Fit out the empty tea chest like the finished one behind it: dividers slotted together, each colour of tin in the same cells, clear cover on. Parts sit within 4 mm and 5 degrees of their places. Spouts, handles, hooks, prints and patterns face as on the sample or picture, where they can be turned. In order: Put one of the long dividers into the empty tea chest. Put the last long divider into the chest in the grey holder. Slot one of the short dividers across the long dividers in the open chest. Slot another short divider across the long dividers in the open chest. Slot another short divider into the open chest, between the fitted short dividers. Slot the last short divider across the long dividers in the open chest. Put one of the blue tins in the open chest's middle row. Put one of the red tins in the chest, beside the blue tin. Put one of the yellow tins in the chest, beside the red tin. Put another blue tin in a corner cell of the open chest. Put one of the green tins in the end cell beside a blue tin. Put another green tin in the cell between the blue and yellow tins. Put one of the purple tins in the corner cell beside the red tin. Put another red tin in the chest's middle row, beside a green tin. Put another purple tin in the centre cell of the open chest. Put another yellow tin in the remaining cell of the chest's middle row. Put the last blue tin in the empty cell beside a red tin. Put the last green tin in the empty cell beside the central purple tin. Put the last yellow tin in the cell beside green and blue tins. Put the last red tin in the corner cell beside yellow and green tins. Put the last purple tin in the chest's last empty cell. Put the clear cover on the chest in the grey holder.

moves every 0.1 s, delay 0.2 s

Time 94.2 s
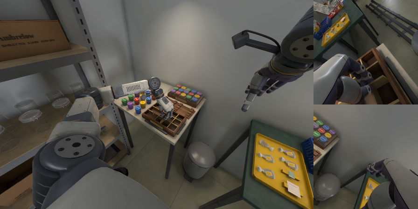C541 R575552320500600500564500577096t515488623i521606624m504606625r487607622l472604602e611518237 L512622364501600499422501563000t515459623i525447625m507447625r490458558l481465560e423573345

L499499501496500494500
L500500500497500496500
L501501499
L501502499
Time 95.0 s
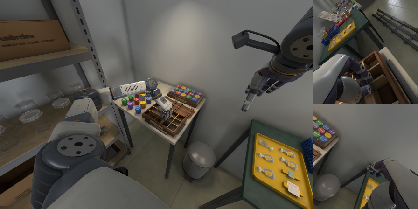C541 R575552320500600500564500577096t515488623i521606624m504606625r487607622l472604602e612518237 L513623364510599493422512562000t516459623i525447625m507447625r490458558l481465560e422574344

L500502500500501501500
L500502500501501502500
L500502500501500502500
L499502500501500502500
hold
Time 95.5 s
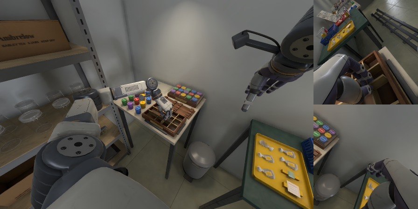C541 R575552320500600500564500577096t515488623i521606624m504606625r487607622l472604602e612518238 L513623364508599494423510562000t516459623i525447625m507447625r490458558l481465560e422574345

hold
L500502501
hold
hold
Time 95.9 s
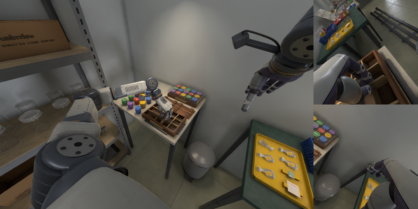C541 R575552320500600500564500577096t515488623i521606624m504606625r487607622l472604602e612518237 L512623364507600494423509563000t516459623i525447625m507447625r490458558l481465560e422574345

L500501500
Lt502480492i497510496m499510495l500501501e500496501
L500500500t499500500i500501500m500501500l500499500
L501495501501500501500t500502500i500498500m500498500l500499500
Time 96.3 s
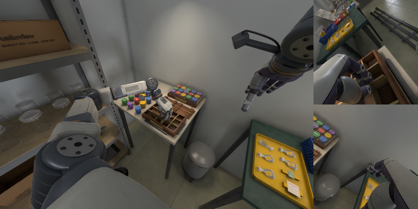C541 R575552320500600500564500577096t515488623i521606624m504606625r487607622l472604602e611518237 L512623364507600494423509563000t516459623i525447625m507447625r490458558l481465560e422574345

L503485503501500502500t500504500i500496500m500496500l501500500
L507481508503500503500t500503499i500496499m500496499l501500500
L512486513504500505500
L511495513504500506500t500502500i499497500m500498500r500502503l499498499
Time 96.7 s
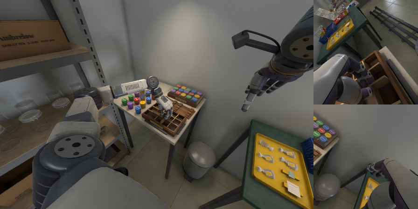C541 R575552320500600500564500577096t515488623i521606624m504606625r487607622l472604602e612518237 L513619365505600496422506563005t516463624i525443625m507443625r490458557l481465561e424572346

L507499508r500503504l499498499
Lt500501501m499499500r500501506l499498499
Li499500500l500498500
Lr500499503
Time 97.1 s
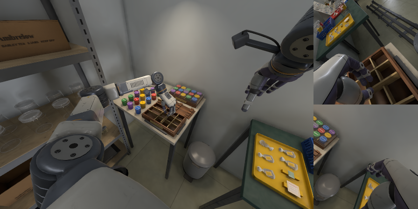C541 R575552320500600500564500577096t515488623i521606624m504606625r487607622l472604602e611518237 L516617369500600499422500563010t515465624i524440625m507441625r490461561l479463559e429572348

L500500500501500500500r500500502
L501503500502500502500r500500502l500499500
L502505499503500505500
L502508499502500505500
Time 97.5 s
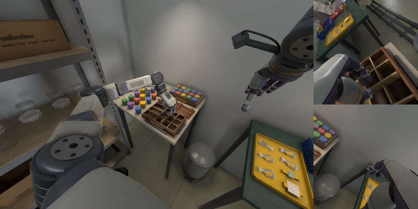C541 R575552320500600500564500577096t515488623i521606624m504606625r487607622l472604602e611518237 L516618369499600501422499563010t515466624i524441625m506441625r490460565l479461560e429572348

L502510499502500504500
L500513500
L500513500
hold
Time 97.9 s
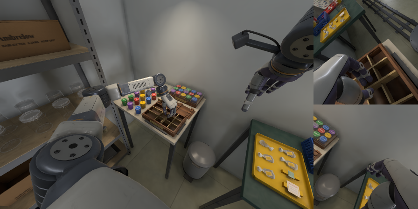C541 R575552320500600500564500577096t515488623i521606624m504606625r487607622l472604602e611518237 L517621369493600504422493563010t515466624i524441625m506441625r490460565l479461560e431573349

L500503500
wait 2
Lt500496500i500504500m500504500
hold
Lt500496500i500504500m500504500
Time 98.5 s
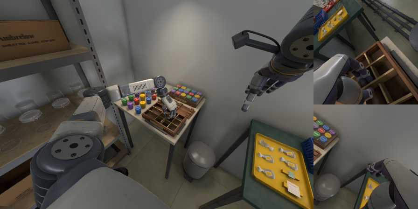C541 R575552320500600500564500577096t515488623i521606624m504606625r487607622l472604602e611518237 L516623369493600504422493563010t515466624i524441625m506441625r490460565l479461560e431574349

Lt500496500i500505500m500504500
Lt500498500i500505500m500504500
Lt500499500i500501500m501500500
Lt501483493i498507496m500506496r500500499l500500499
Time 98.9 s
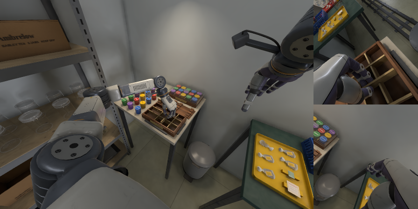C541 R575552320500600500564500577096t515488623i521606624m504606625r487607622l472604602e611518237 L516623369493600504422493563002t515462625i524445626m506445625r490460565l479461560e431574349

Lt504468484i496513493m499513492r500500497l500500497
Lt506460476i495519490m498518489l501500497
Lr500500497
Li496520490m497519489r500500497l501499497
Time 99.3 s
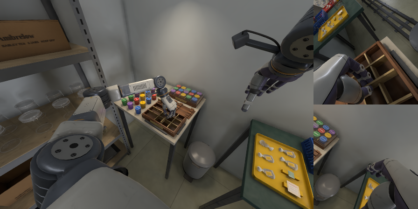C541 R575552320500600500564500577096t515488623i521606624m504606625r487607622l472604602e611518237 L516623369493600504422493563000t515459624i523446625m508446624r490460564l479461558e431574348

Lt506463478i495520490
Lr500500497l500500498
Lr500500497l500500498
hold
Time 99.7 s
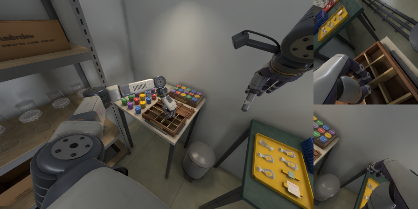C541 R575552320500600500564500577096t515488623i521606624m504606625r487607622l472604602e612518237 L516623369493600504422493563000t515459623i523446625m506446624r491460560l479460555e431574349

Ll502502504
Lr499499499l502502504
Ll502502504
Ll502502504
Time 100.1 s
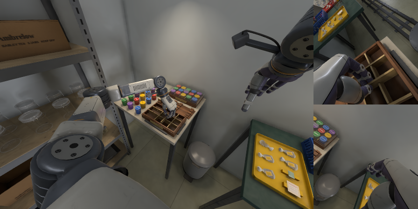C541 R575552320500600500564500577096t515488623i521606624m504606625r487607622l472604602e611518237 L516623369493600504422493563000t515459623i524446625m507446625r491460558l479461554e431574349

hold
Ll502502503
Ll502502503
hold
hold
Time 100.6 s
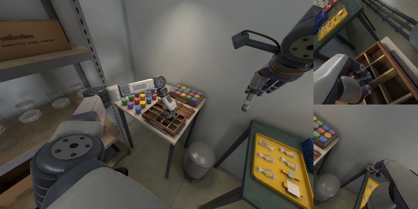C541 R575552320500600500564500577096t515488623i521606624m504606625r487607622l472604602e611518237 L516623369493600504422493563000t515459623i524447625m507446625r490459558l481466562e431574348

hold
L500503500
L500506500
L500508500
L500509500
hold
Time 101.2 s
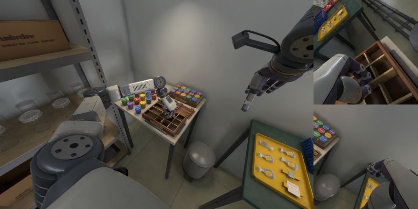C541 R575552320500600500564500577096t515488623i521606624m504606625r487607622l472604602e612518237 L517624369494600504422493563000t515459623i524447625m507446625r490459558l482466562e431574349

hold
hold
hold
hold
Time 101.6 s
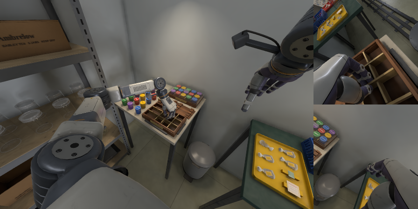C541 R575552320500600500564500577096t515488623i521606624m504606625r487607622l472604602e612518238 L517626369494600504422493563000t515459624i524447625m507446625r490459558l482466562e431575348

hold
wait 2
L500505499
L500507499
hold
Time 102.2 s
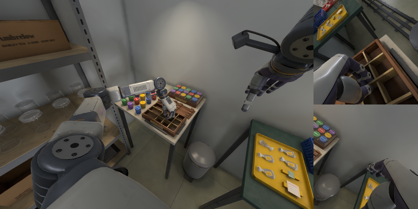C541 R575552320500600500564500577096t515488623i521606624m504606625r487607622l472604602e612518238 L517626369494600504422493563000t515459624i524447625m507447624r490459558l482466562e431575348

L500505500
L500504500
hold
hold
hold
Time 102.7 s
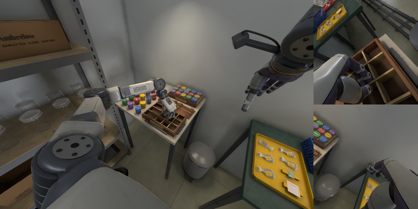C541 R575552320500600500564500577096t515488623i521606624m504606625r487607622l472604602e612518238 L517627369494600504422493563000t516459624i524447625m507447624r490459558l481466562e431575348

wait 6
Lt503478490i497511495m499511494l500500501
Lt500498500i500501500m500501500l500500501
Lt500502500i500498500m500498500l501500500
Lt500503500i500496500m500496500l501500500
Lt500502499i500496500m500496500
Li500497500
Lt500502500r500500501l500499499
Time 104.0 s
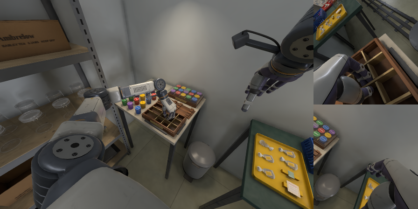C541 R575552320500600500564500577096t515488623i521606624m504606625r487607622l472604602e611518237 L516628369493600504422493563004t515463624i524444625m507444624r490459558l481466562e431575348

Lm499499500r500500503l500499500
L500493500i499499500r500501504l499497498
L500479501500499500500t500501500m500499500l500498499
L500471505500495500500r500499504l499497498
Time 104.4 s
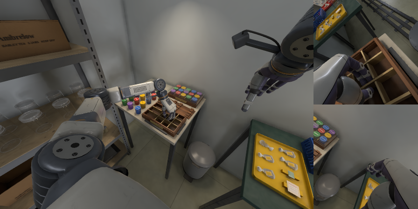C541 R575552320500600500564500577096t515488623i521606624m504606625r487607622l472604602e611518237 L516627369493600504422493563008t515465624i524442625m506441625r490459560l480465562e431575348

L500476511500488499500t500501501r500499504l500497499
L500487516500482498500e490491498
L499496520500479498500r500500502
L499499520500478498500
